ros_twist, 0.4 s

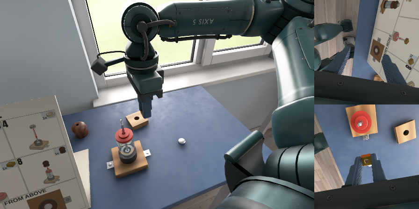R 363 -192 200, 1 0 -100, 98 -19 1, 19. L 317 150 183, -1 0 -100, 95 -30 -1, 66. Base. Head -35 40. Camera 99 -48 467, 63 -44 -64, -57 -82 0

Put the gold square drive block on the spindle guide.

right_twist: {linear: {x: 0.029, y: 0.121, z: 0.030}, angular: {x: 0.00, y: 0.00, z: -0.12}}
right_gripper: {position: 0.010}
left_twist: {linear: {x: 0.000, y: 0.000, z: 0.000}, angular: {x: 0.00, y: 0.00, z: 0.00}}
left_gripper: {position: 0.066}
cmd_vel: {linear: {x: 0.000, y: 0.000}, angular: {z: 0.000}}
head: {pan: 0.00, tilt: 0.00}
